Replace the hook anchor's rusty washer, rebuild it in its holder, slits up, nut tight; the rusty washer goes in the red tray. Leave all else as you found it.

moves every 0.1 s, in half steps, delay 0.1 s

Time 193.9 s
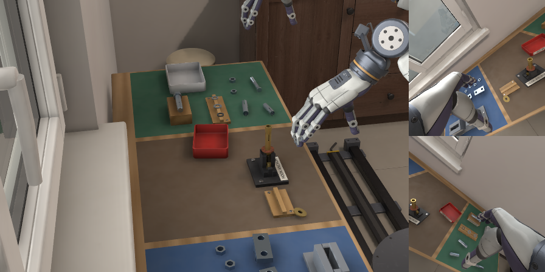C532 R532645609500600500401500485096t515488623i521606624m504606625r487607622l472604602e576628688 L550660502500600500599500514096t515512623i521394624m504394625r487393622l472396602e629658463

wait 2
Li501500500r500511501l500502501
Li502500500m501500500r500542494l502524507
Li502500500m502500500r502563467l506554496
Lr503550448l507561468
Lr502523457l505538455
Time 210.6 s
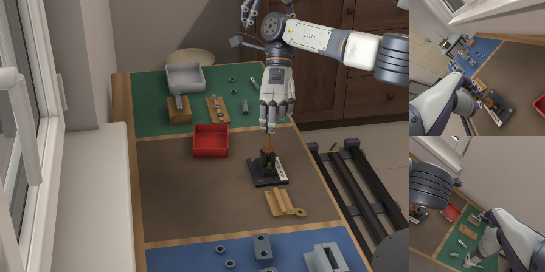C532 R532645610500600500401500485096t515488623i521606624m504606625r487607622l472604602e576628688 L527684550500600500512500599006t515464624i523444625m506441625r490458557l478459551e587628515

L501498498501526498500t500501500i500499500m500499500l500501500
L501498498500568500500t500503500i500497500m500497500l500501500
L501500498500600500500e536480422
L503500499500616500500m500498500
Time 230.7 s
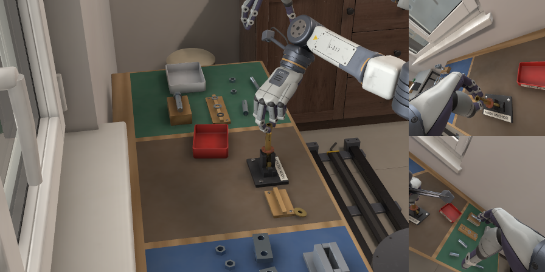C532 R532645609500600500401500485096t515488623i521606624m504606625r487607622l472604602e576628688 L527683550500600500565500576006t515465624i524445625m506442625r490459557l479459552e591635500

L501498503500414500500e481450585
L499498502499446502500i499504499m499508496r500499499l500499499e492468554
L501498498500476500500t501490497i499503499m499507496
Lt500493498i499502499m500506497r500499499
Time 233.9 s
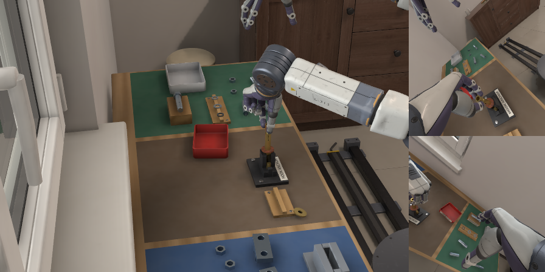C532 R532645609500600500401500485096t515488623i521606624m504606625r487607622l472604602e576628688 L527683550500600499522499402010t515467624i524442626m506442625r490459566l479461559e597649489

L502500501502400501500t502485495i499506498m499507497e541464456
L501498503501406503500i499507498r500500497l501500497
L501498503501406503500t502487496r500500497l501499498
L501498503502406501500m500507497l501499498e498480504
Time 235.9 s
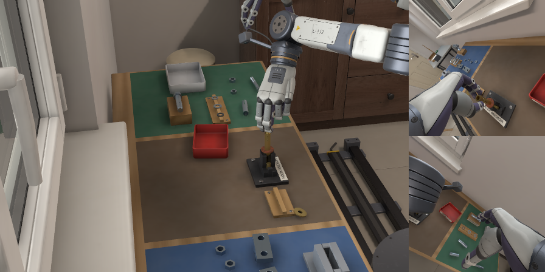C532 R532645610500600500401500485096t515488623i521606624m504606625r487607622l472604602e576628688 L527683550500600500547500589013t515467624i524438625m506440625r490458556l478459552e590622511

L503500499501618498500m500498500r500501502l501500502e552502403
L501500498501620498500r500501506l501501503
L500500500502614501500r500501505e553522415
L501500498502608501500i500499500l501502503
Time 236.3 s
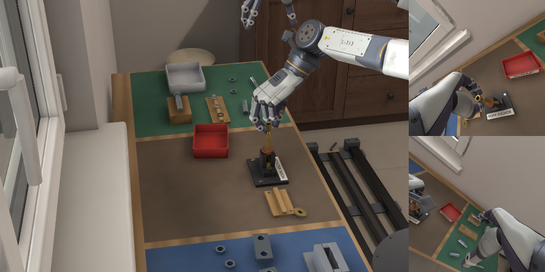C532 R532645609500600500401500485096t515488623i521606624m504606625r487607622l472604602e576628688 L527683550501600499597499526016t514469624i524438625m506437625r490460560l478460554e600622493

L499500497502602501500r500500502l501502503
L498500499503596499500r500500502
L496502498503590499500r500500502l500500502
L498500499502588501500r500500502
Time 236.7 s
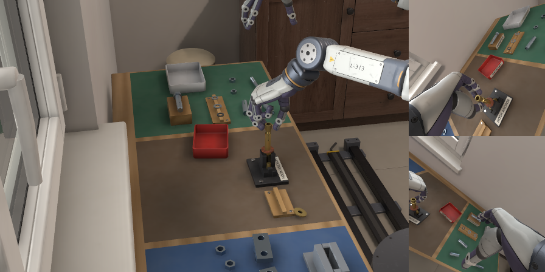C532 R532645609500600500401500485096t515488623i521606624m504606625r487607622l472604602e576628688 L527683550500600499590499457016t514469624i524437625m506437625r490460563l479462557e607629481

L498500499502588501500r500500502e484570501
L497500501500588500500r500500502l500499501e470582518
L498504499500596500500e455582540
L498502499500606500500t501497500i500503500m500504500l500500501
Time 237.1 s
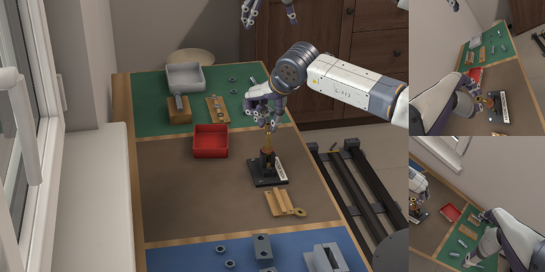C532 R532645609500600500401500485096t515488623i521606624m504606625r487607622l472604602e576628688 L527683550500600500549500413016t514469624i524437625m506437625r490460565l478461559e604642481

L500500500500590500500t501495500i500504500m500505500
L501500503500560500500i500504500m500505500
L502500501500518500500t500498500i500504500m500506500
L500500500500486500500t500501500i500505500m500500499
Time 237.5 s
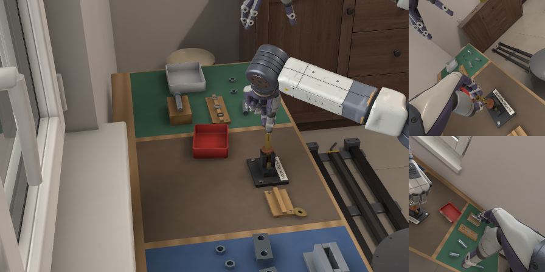C532 R532645610500600500401500485096t515488623i521606624m504606625r487607622l472604602e576628688 L527683550500600500497500400010t515466625i524440625m506441626r490460566l478461559e595649492

L500502496497446501500t500495498i500501499m500502498e532494456
L501502498497412501500t501488496i499502498m500504497r500499498l501499498
L501500498500396500500t502483494i499504498m500507497r500500497e553476437
L502498501502400501500t502485495r500500497l501499497
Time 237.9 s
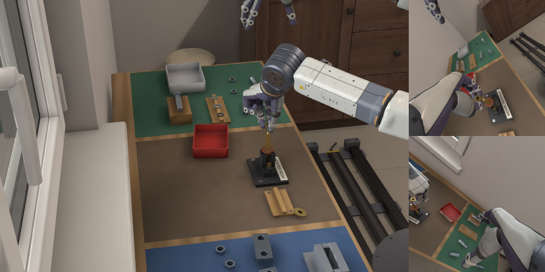C532 R532645609500600500401500485096t515488623i521606624m504606625r487607622l472604602e576628688 L527683549500600499540499408008t515465624i524442625m506442625r490459565l479461558e600648485

L501498503501404503500t502487496i499506498r500500497
L501498503499406502500m499508497r500500497l500500498
L499498502500406500500r500500497l500500498
L499498502502402501500
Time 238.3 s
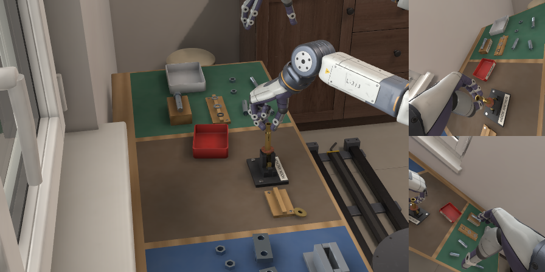C532 R532645609500600500401500485096t515488623i521606624m504606625r487607622l472604602e576628688 L527683549500600499588499453007t515464624i524442625m506442625r490460561l479460555e606641479

L499498502502396501500r500500497l500499498
L499498502500392500500
L498498504500386500500m500507497r500499497l500499498e447476574
L498500504498382499500
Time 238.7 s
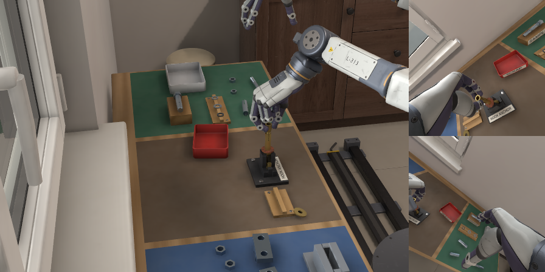C532 R532645609500600500401500485096t515488623i521606624m504606625r487607622l472604602e576628688 L527683550500600500597500523007t516464624i524442625m506442625r490460558l479459553e601637485

L499500502498380499500e444482597
L499500502498380499500r499499499l500499499e453462604
L500500500498382499500e463442611
L500498500498398499500e474450599
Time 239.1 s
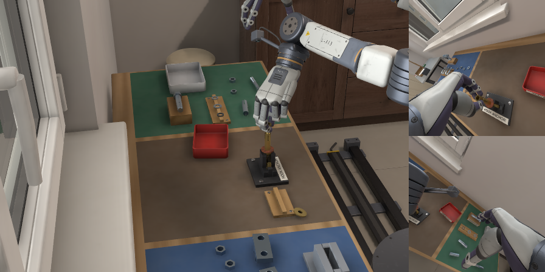C532 R532645609500600500401500485096t515488623i521606624m504606625r487607622l472604602e576628688 L527683550499600500549500587007t516464624i524442625m506442625r490458556l478458552e591632503

L500498500500428500500r500498499e485470569
L500498500501462498500
L501498498501486498500t501491497i499503499m500505498
L500500500500496500500
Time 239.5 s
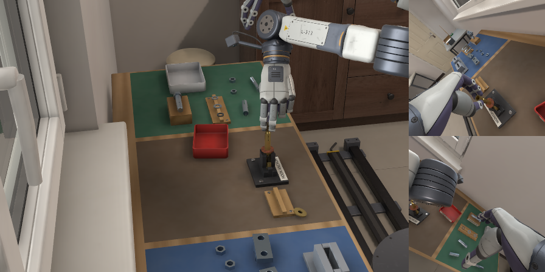C532 R532645609500600500401500485096t515488623i521606624m504606625r487607622l472604602e576628688 L527683550500600500506500600007t516464624i524442625m506442625r490457556l478458551e587625518

hold
hold
L502498501500514500500t501492498i499503499m499504498
L500498500500532500500t500497499i500501499m500502499
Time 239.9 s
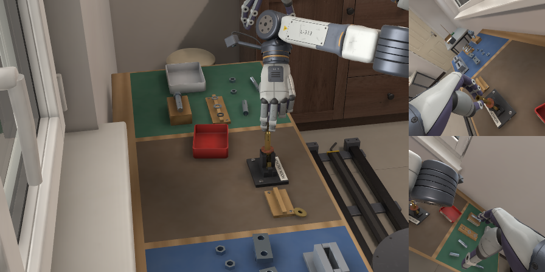C532 R532645609500600500401500485096t515488623i521606624m504606625r487607622l472604602e576628688 L527683550500600500506500600007t516465624i524442625m507442625r490457556l478458551e587625518

L501498498500566500500t500501500i500499500m500499500e523478451
L501498498501594498500t500503500i500497500m501497500
L503500499501610498500i500497500m500497500
L501500498500616500500e549494404
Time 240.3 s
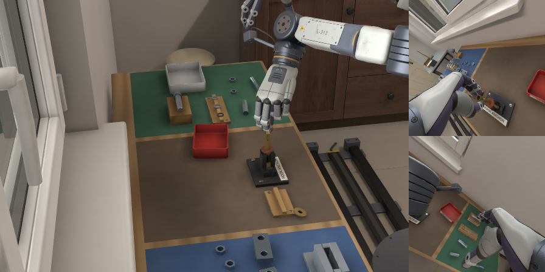C532 R532645609500600500401500485096t515488623i521606624m504606625r487607622l472604602e576628688 L527683550500600500554500584012t516467624i524439625m507440625r490457556l478458551e591622509

L501502498500616500500i500500501m500497500r500501502l500501501
L501500498502614501500t499501500i500500501r500502504l501502503
L501500498503610499500r500501503l500501502e549526422
L501500498502606501500t499497500i500504500m500504500r500502509l501502507
